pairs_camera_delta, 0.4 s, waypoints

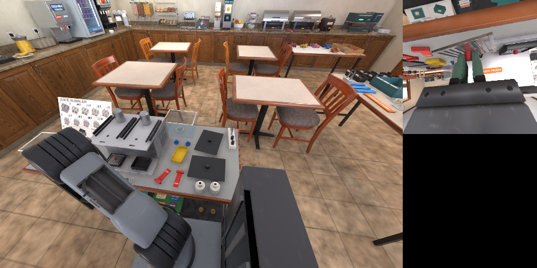R -410 252 774, 8 13 99, -99 -8 9, 13. Base. Head -83 43. Camera 1530, 0 -73 -68

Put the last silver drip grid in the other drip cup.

position x=+15 y=-15 z=-6 rotation rx=-5.6 ry=+1.9 rz=+2.7 grip=-13 | base forward=+0 left=+0 turn_left=+0.0
